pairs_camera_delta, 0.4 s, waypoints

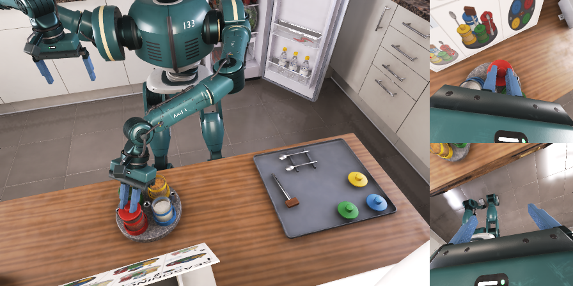R -416 -190 806, 2 68 73, -99 9 -6, 110. L -230 167 742, -20 94 28, -92 -28 28, 20. Base. Camera 785, -2 -68 -73

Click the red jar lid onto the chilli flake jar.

R: position x=+0 y=+0 z=+0 | L: position x=+1 y=+13 z=+15 rotation rx=-0.3 ry=+0.1 rz=-0.2 grip=-20 | base forward=+0 left=+0 turn_left=+0.0
